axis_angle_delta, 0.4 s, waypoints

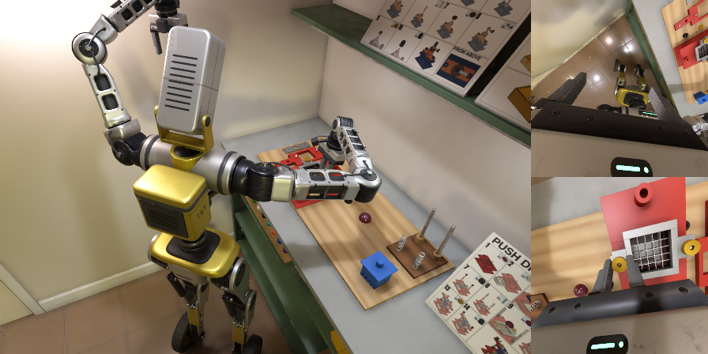R 410 -336 149, -18 18 -97, 71 71 0, 24. L 343 212 567, 0 0 -100, 0 -100 0, 110. Base. Camera -580 -469 987, 70 27 -66, 36 -93 0

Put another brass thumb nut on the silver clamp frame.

right position: 0.1 0.0 -0.2; rotation: 0.82 0.36 -0.45 0.2; gripper: 0.0
left position: 0.0 0.0 0.0
base: 0.0 0.0 0.0
